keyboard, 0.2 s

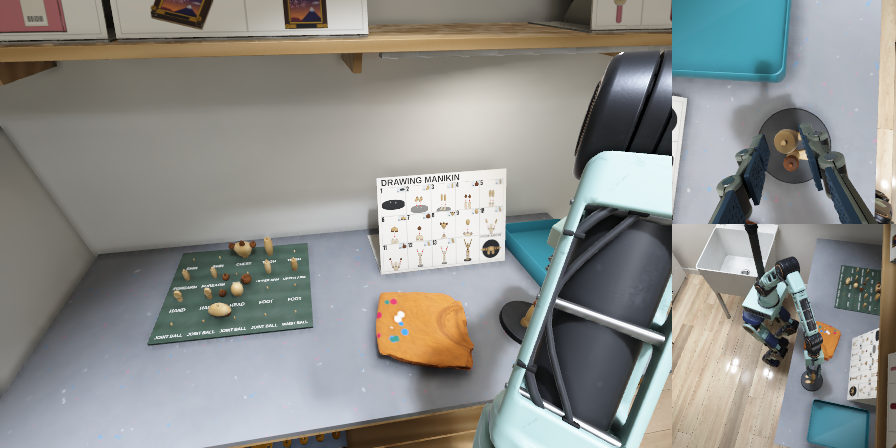R 527 529 450, 30 94 16, 46 1 -89, 36. Base. Head 3 39. Camera 1493, 0 63 78, 100 0 0

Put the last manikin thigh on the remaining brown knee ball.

> a14 r22 w5 k1 q4 j1
